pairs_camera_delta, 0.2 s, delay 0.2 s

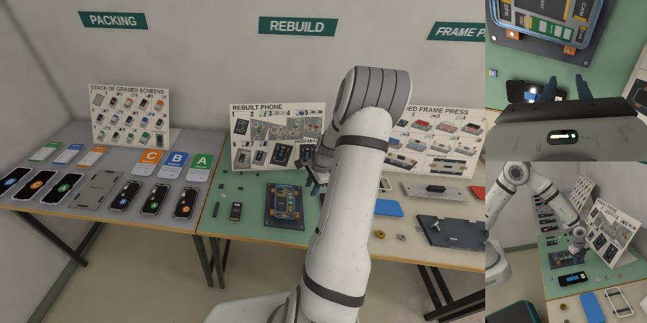R 275 110 885, -5 73 68, -21 -68 71, 37. Base. Camera 739, 0 -73 -69

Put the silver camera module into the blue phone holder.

position x=+94 y=-24 z=+31 rotation rx=-0.6 ry=-16.6 rz=-14.8 grip=-3 | base forward=+0 left=+0 turn_left=+0.0
